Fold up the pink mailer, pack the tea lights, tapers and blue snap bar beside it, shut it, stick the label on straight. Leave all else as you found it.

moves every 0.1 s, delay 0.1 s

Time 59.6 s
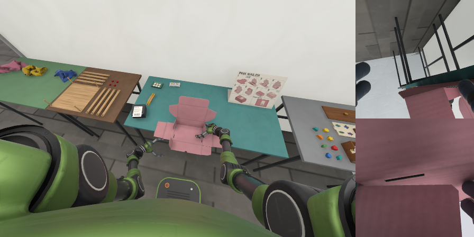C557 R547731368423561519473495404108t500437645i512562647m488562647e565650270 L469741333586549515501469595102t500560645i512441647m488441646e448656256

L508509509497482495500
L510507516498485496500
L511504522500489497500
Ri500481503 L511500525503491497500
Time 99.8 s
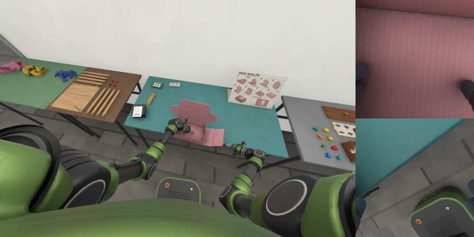C557 R598728324478594527570534437114t500436649i512567649m488567649e561655245 L517731366507595531596502472108t500562645i512439647m488436645e460651281

R481461519496496491500t500522500i500482502m500482502
R477463520496496491500t500517498i500485500m500485500
R474465521496496491500t500510497i500489498m500490498
R472469522497496491500t500486495i500499495m500499495
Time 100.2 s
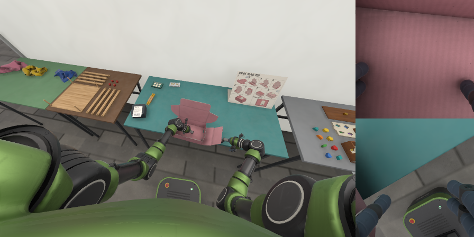C557 R593715330487597521576523439063t500465651i512545652m488545652e558656242 L517731366507595531596502472108t500562645i512439647m488436645e460651281

R470472523498496491500t500484494m500503495
R468476524499496492500t500473494i500513497m500513497
R467480524499496494500t500490496i500501499m500501499
R466485524500496496500t500486497i500507499m500507500
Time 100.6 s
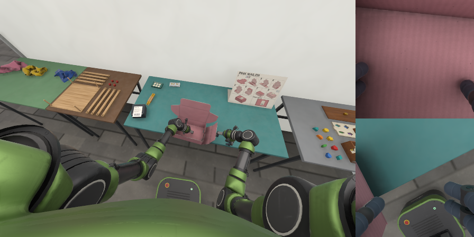C557 R583705337497598517581513443074t500453645i512544647m488544647e558656242 L517731366507595531596502472108t500562645i512439647m488436645e460651281

R466489523501496497500t500491498i500505499m500504499
R472493519502496498500t500488499i500508500m500508500
R481495513502497499500i500506500
R490498508t500496501
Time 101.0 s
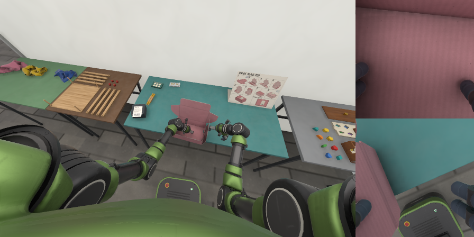C557 R572700345501598518584509447094t500440642i512551647m488551647e558656245 L517731366507595531596502472108t500562645i512439647m488436645e460651281

Rt500500502
Rt500502502
Rt500504502
Rt500504502
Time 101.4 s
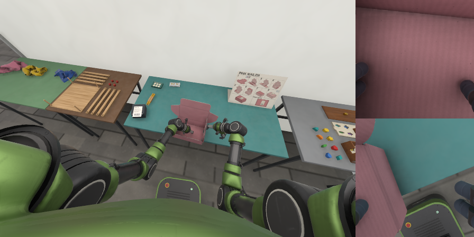C557 R570699347501598519585510448100t500437644i512554647m488554647e558656246 L517731366507595531596502472108t500563645i512439647m488436645e460651281

Rt500504502
Rt500504501
Rt500503500
Rt500503500
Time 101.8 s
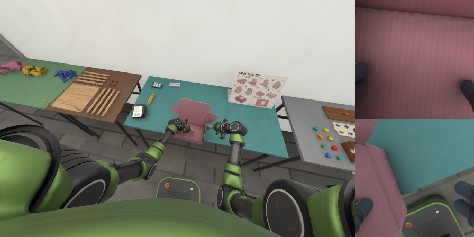C557 R570699347500598519585510448094t500443646i512554647m488554647e558656246 L517731366507595531596502472108t500563645i512439647m488436645e460651281

hold
hold
R494500505503497498500i500499500
R486501512508493496500t500504500i500496500m500497500
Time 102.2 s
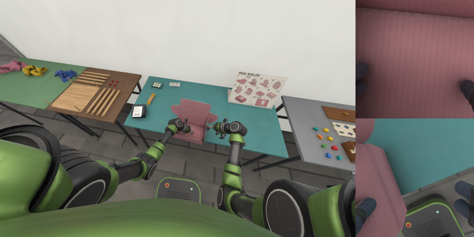C557 R570699347500598519585510448091t500446646i512554647m488554647e558656246 L517731366507595531596502472108t500563645i512439647m488436645e460651281

R478502519513489493500t500507500i500493500m500494500
R475504522515488490500t500509500i500492500m500492500
R474507523514488488500t500507500i500493500m500493500
R475511522513489487500t500508499i500491500m500491500
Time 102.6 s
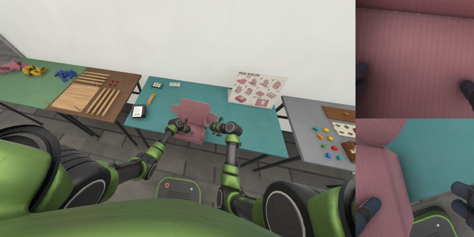C557 R564700352505595531590509458078t500454646i512548647m488549647e557656244 L517731366507595531596502472108t500563645i512439647m488436645e460651281

R477516521512491488500t500506499i500491500m500491500
R479521519512494490500t500499500i500499500m500500499
R483525516512497492500t500497501i500499500m500500499
R486528514512499494500t500496501i500498500m500497500
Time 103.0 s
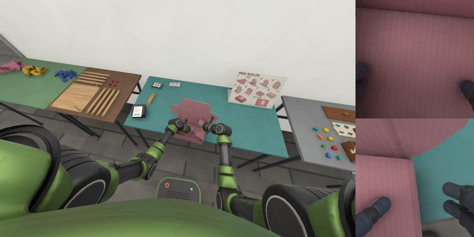C557 R556704359514588545595501469059t500464645i512540647m488541647e557656243 L517731366507595531596502472108t500563645i512439647m488436645e460651281

R493530512512501495500
R499531510512501495500t500499500i500499500m500499500
R504528507510501495500m500499500
R505522504509501496500t500505500i500497500m500498500
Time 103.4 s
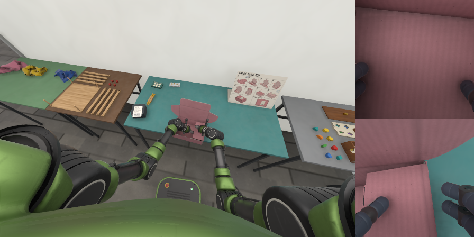C557 R553713364520580557595499469061t500461646i512539647m488539647e557656242 L517731366507595531596502472108t500563645i512439647m488436645e460651281

R504516501507501497500t500509499i500495500m500495500
R504513499505501498500t500512498i500492499m500492499
R504510499503501498500t500510498
R504509499502501498500t500507499
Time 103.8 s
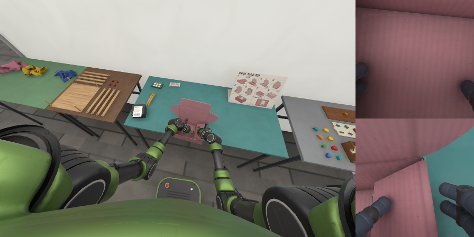C557 R555719365523573564595498468053t500465645i512535647m488535647e557656241 L517731366507595531596502472108t500563645i512439647m488436645e460651281

R504507499502500498500t500506500i500497500m500497500
R504507499502500499500t500506500i500497500
R504506499m500498500
R504506500t500506499i500497500m500497500
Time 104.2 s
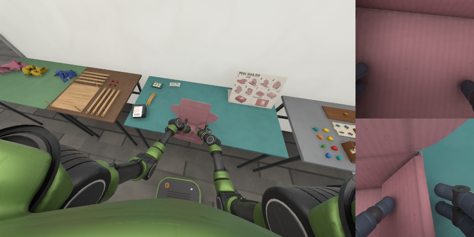C557 R556722364525571566595497468044t500469645i512530646m488531646e557656240 L517731366507595531596502472108t500563645i512439647m488436645e460651281

R503507502498501500500t500506499m500497500
R503509505495501501500i500497500m500497500
R502512508491501502500t500505500
R501514511488500503500t500504500i500497500m500498500
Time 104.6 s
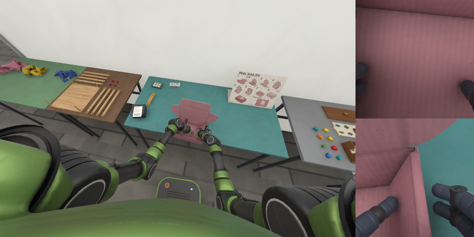C557 R557724365525571565594497467037t500473644i512527646m488528646e557656241 L517731366507595531596502472108t500563645i512439647m488436645e460651281

R501514511488500503500t500505500i500497500m500497500
R501512509490500503500t500497501i500500501m500500501
R501508506493500502500
Rt500495501
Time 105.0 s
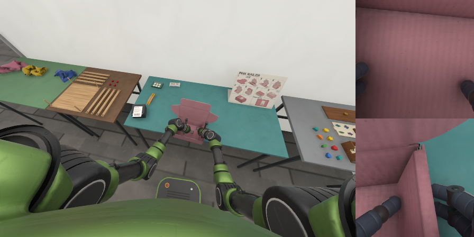C557 R557729367523580556594496467032t500476645i512525646m488525646e557655250 L517731366507595531596502472108t500563645i512439647m488436645e460651281

Rt500497501i500501500
R500501501
hold
Rt500501500
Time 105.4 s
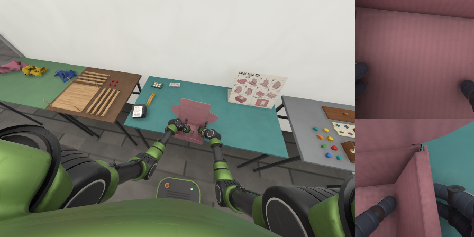C557 R557729368522582553595496468039t500470646i512526647m488527647e557655252 L517731366507595531596502472108t500563645i512439647m488436645e460651281

Ri500499500m500499500
R501500500i500495500m500495500
R502500500501500500500
R503499500i500495500m500495500
R503499500502499500500t500502499i500495500m500495500
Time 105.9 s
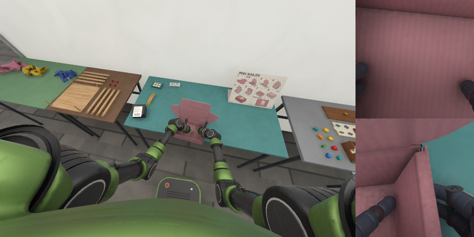C557 R557729368522582553595496468037t500470646i512523647m488524647e557655252 L517731366507595531596502472108t500563645i512439647m488436645e460651281

R504498500502499500500i500495500m500495500
R504499500502499500500i500495500m500495500
R503499500502500500500t500501500i500495500m500495500
Ri500495500m500495500
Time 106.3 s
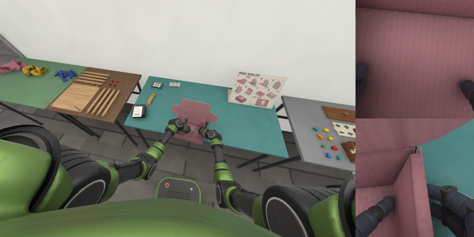C557 R558729368521581555595497469032t500469646i512518647m488518647e558655251 L517731366507595531596502472108t500563645i512439647m488436645e460651281

Ri500495500m500495500
Ri500498500m500494500
Rt500510498i500494498m500494498
Rt500523492i500486493m500486493
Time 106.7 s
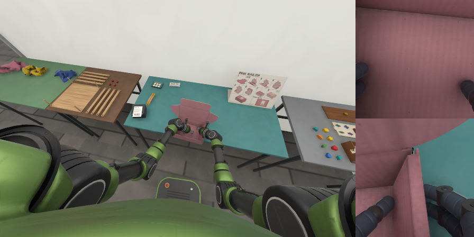C557 R558729368521580556595497468029t500468646i512515647m488514647e557655250 L517731366507595531596502472108t500563645i512439647m488436645e460651281

Rt500533486i500477488m500478488
R500500501t500530486i500476488m500476487
Rt500529487i500475488m500475488
Rt500524490i500475488m500475488
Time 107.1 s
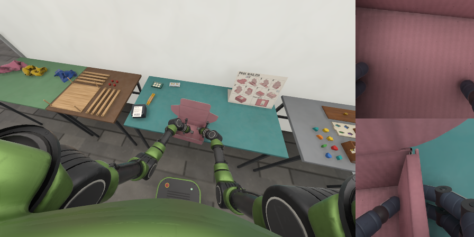C557 R559729368521580556595497468015t500479643i512511645m488511645e557655250 L517731366507595530596502472108t500563645i512439647m488436645e460651281

R496497500500500499500t500515494i500476488m500476488
R496496500499501498500
R496496500499502497500
R496496500499502497500m500476487
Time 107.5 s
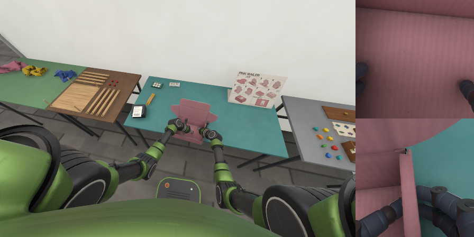C557 R559729368523580556594496467003t500487641i512507645m488507645e557655250 L517731366507595530596502472108t500562645i512439647m488435645e459651281

R495496500499502498500
R495495500500502498500
R496495500500501499500
hold
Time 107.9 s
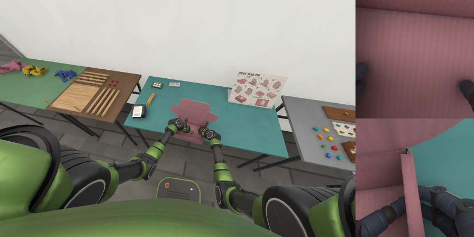C557 R559729368527580554593492465003t500487641i512507645m488507646e557655250 L517731366507595530596502472108t500562645i512439647m488435645e459651281

R496496500i500476486m500476485
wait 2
R495495500506497501500t500513495i500480489m500480488
R495495500511495501500t500507498i500485492m500484491
R496496500513495502500t500502500i500488493m500487493
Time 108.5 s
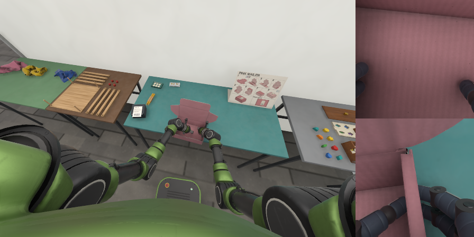C557 R559729368527579555593492465003t500487641i512507645m488507646e557655250 L517731366507595530596502472108t500562645i512439647m488435645e459651281

R496497499511496502500t500500501i500489494m500489494
R496499500507497501500t500498501m500490495
R496502500t500498501
R496504500502499500500t500498501i500490495
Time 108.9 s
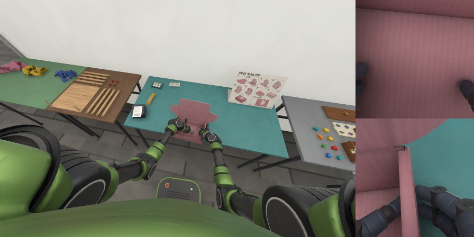C557 R559728368523572565595498469006t500485643i512507646m488508646e557655247 L517731366507595531596502472108t500561646i512439647m488434645e459651281

R496506500t500498501i500491496m500490495
R496508500
R496510500t500502499i500495498m500495498
R496512500i500496498
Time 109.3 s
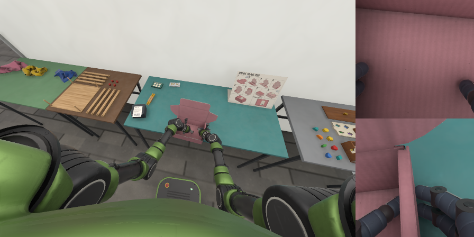C557 R559729369523572565595498468008t500482644i512507646m488508645e557655248 L517731367507595531596502472108t500561646i512439647m488434645e460651282

R496513499t500502499
R496514499m500495498
hold
hold
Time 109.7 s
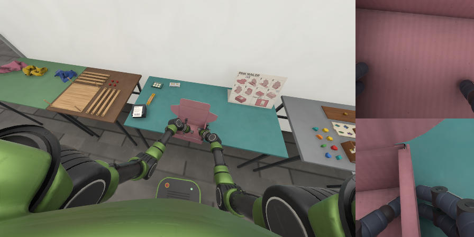C557 R559729369523573564595498468008t500484643i512508646m488509646e557655249 L517732367507595531596502472108t500562646i512439647m488435645e460651282

Rt500499500
R497512500
hold
R497512500
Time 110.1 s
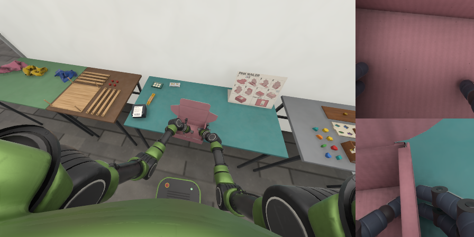C557 R559730369523574563595498468008t500484643i512508646m488509646e557655249 L517731367507595531596502472108t500562646i512439647m488435645e460651282

Rm500495498
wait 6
R498508500t500503499i500493497m500493497 L499506498
R499504501t500513494i500486493m500485493 L500501499
R499503502t500522488i500478488m500478488 L500501500499500501500
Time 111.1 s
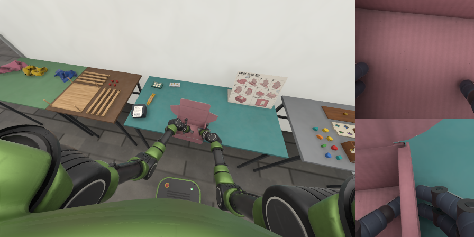C557 R559730369523574563595498468007t500484643i512508645m488508646e557655249 L517731367507595531596502472108t500562646i512439647m488435645e460651282

hold
R498503502t500521489i500477489m500477488
hold
R500500500500500500500 L500500500500500500500
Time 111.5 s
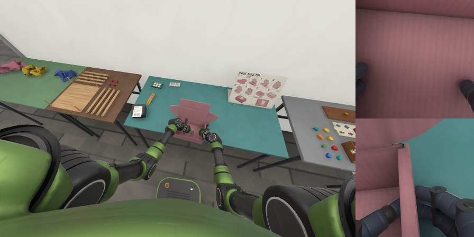C557 R559729368523574564595498469003t500486642i512506645m488507645e557655248 L517731366506595531596503472107t500562646i512439647m488436646e460651281

Ri500478488
hold
R499500499
hold
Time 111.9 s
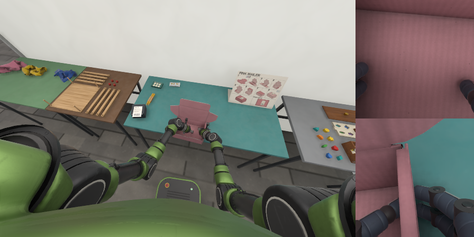C557 R559729368523575562595498468003t500486642i512506645m488506645e557655247 L517731366506595530596503472107t500562646i512439647m488437646e460651280

hold
R498502498505499499500 L499501497
R497503497507498499500
R498502501507498499500 L500500501
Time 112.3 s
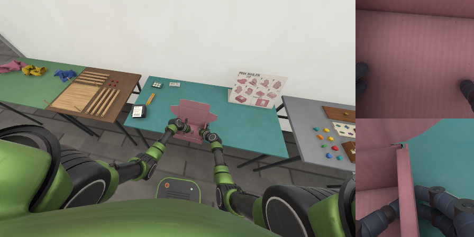C557 R559729368523573564595498469003t500486642i512506645m488506645e557655247 L517731366506595531596503472107t500562646i512439647m488437646e460651280

R500502506505497499500 L501499506500499500500
R501502515504497499500 L503500513500498500500
R502502523505496499500 L504500518500496500500
R503501527505496499500 L504500519500496500500t500501500i500499500m500500501
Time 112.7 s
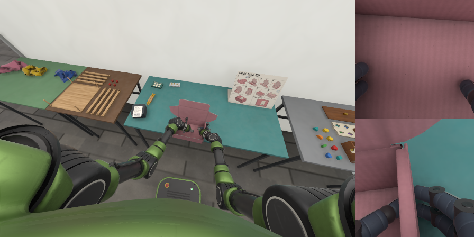C557 R559729371521572566596498471003t500486642i512506645m488506645e558655249 L518731369506595531596503474107t500562646i512439647m488438646e461651282

R503501525505496499500 L503500518500496500500
R503501521505496499500 L502503514m500501500
R502501515 L501505510500498500500
L501509505
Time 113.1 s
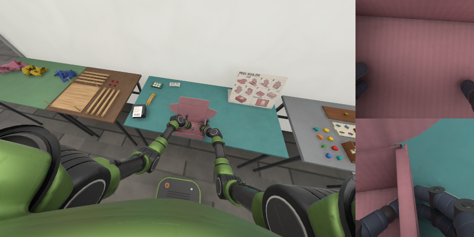C557 R560729378518573566597498475003t500486642i512505645m488506645e558654257 L519731374504595531597503478108t500563646i512438647m488438647e463649287

R500500504 L500511501
hold
L499511499
hold
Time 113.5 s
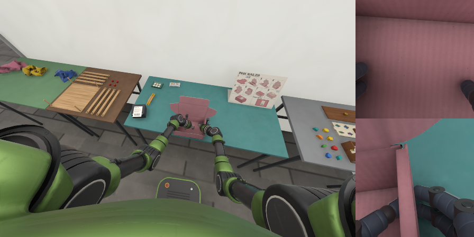C557 R560729380518573566597498476003t500486642i512506645m488506645e559653261 L519731376504595531598503479109t500563645i512438647m488437645e464648291

Lm500502502
hold
Rt500520490i500481489m500481490 Lm500503502
Rt500514494i500485492m500485493 Lm500503502
R499499503t500509497i500490496m500490496
Rt500503499i500496499m500496499 Lm500504502
R499498503t500500499i500501500m500501500
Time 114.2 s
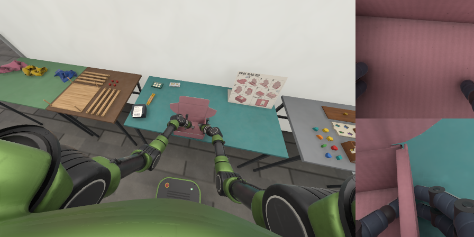C557 R560729380518573566597498476004t500485642i512506646m488506646e559653261 L519731376504595531598503479109t500563645i512438647m488437646e464648291

Rt500498499i500502499m500502499
Rt500497500i500503499m500503499
Rt500498500 Lm500505502
R500501500t500496501i500504500m500504500
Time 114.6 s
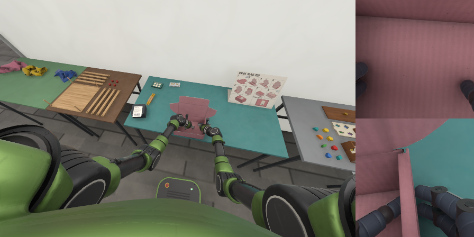C557 R560728381518571568597499476009t500483642i512509646m488509646e559654261 L519731376504595531598503479108t500563645i512438647m488436646e464648291

R500500499t500492502i500513501m500513501
R500498499i500512501m500511501
R499491497t500490502i500515501m500514501 Lm500506502
R498484494t500495501i500508500m500507500
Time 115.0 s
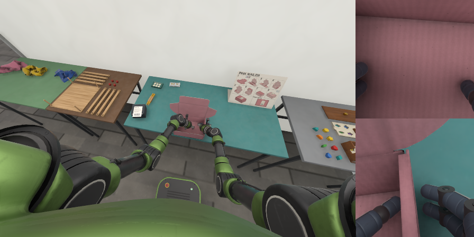C557 R560728380518570569597499476025t500476644i512518646m488518646e559654260 L519731376504595531598503479109t500563645i512438647m488437646e464648291

R497476491499500500500t500491501i500511500m500511500
R496473487497499501500t500497501i500505500m500506500
R495468483493498502500t500492501i500511500m500511500 Lm500507503
R495467477489498503500t500497500i500505500m500505500
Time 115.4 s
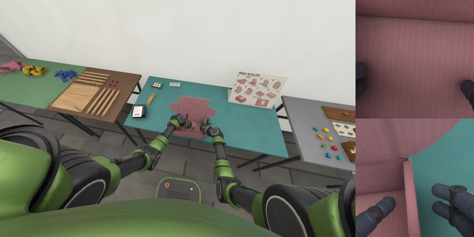C557 R559721377517571568597499476044t500468645i512529646m488529647e558655254 L519731376504595531598503479109t500563645i512438647m488437646e464648291

R496467475485498505500t500491500i500511500m500510500 Lt500501500
R500470476484499507500t500493500 Lm500507502
R508477484485503510500i500506500
R517486492487507513500m500503500
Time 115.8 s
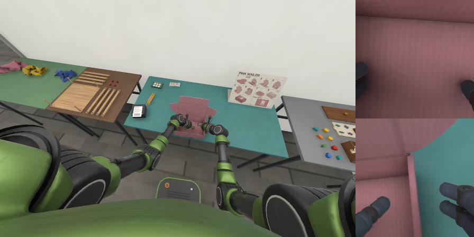C557 R558710369512581558598501479060t500461645i512538647m488538647e558655249 L519731376503595531598503479109t500563645i512438647m488437647e464648291

R524493499489511515500 Lm500507502
R527497502490513516500
R529498503490514516500
R530498504491514517500 Lm500508501
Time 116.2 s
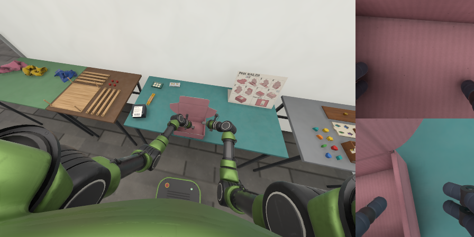C557 R564706366503589545594513468065t500458646i512541647m488540647e559655252 L519731376503595531598503479109t500564645i512438647m488437647e464648291

R530498503491514517500
R529498503491514517500
R529498503490513516500 Lt500500501
R529498503490513516500
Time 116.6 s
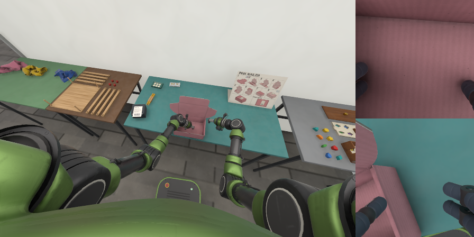C557 R574705367491593536583527451065t500458646i512541647m488540647e563654258 L519731376504595531598503479109t500564645i512438647m488437646e464648290

R528497505490514515500 Lt500499501
R524497506489514515500 L499511499
R517495510488514512500 Lt500499500m500508503
R511492514486513510500
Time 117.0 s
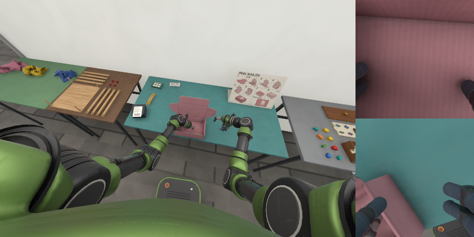C557 R583704368478594527568535435065t500458646i512541646m488540647e569652265 L519731376504595531598503479109t500564646i512438647m488437646e464648291

R507490517484513509500 Lm500509503
R504490518484513508500
R502490520484513508500
R498491522486512507500
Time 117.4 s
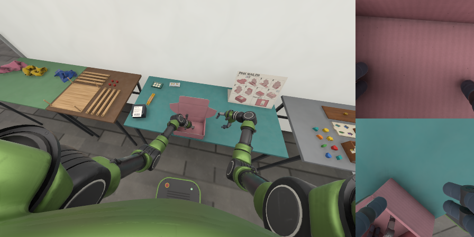C557 R586701372470594515552529420065t500458646i512541646m488540647e573648273 L519731376504595531598503479109t500563645i512438647m488437646e464648291

R488493524489509505500
R478497522
R473499508 Lm500510503
R474501490t500499500i500501500m500501500
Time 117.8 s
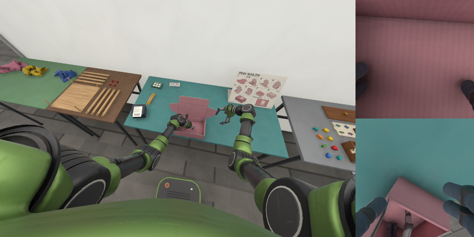C557 R583699379465593505541521411065t500458646i512541646m488540647e575644282 L519731376503595531598503479109t500563645i512438647m488437646e464648290

R480503473502499499500 Lt500499501
R484505465505498498500t500497500i500503500m500503500
R485508463509495497500t500497500 Lm500510502
R481510466513493495500t500495500i500504500m500504500
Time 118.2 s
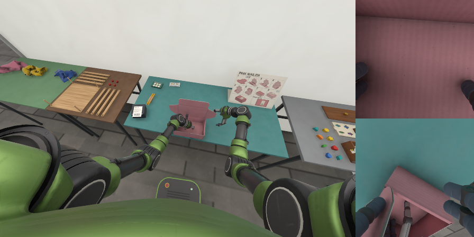C557 R576699373466594507542522412067t500457646i512541646m488541647e570648274 L519731376503595531598503479109t500564645i512438647m488437647e464648290

R476511473516491493500t500496500 Lm500511502
R472510481518490492500t500496500i500505500m500505500
R469506493519489491500t500497500
R469503505518489491500t500496500i500505500m500505500
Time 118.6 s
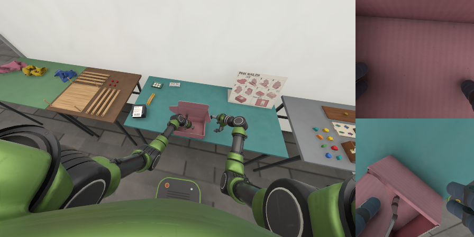C557 R569703364472594520551532420077t500451646i512545647m488545647e563654258 L519731376504595531598503479109t500564646i512438647m488437646e464648291

R472499518518490490500i500503500
R476497528516490490500t500495499i500503500m500504500 Lt500498501
R481496536515491491500t500495499i500502500
R486497539513493492500
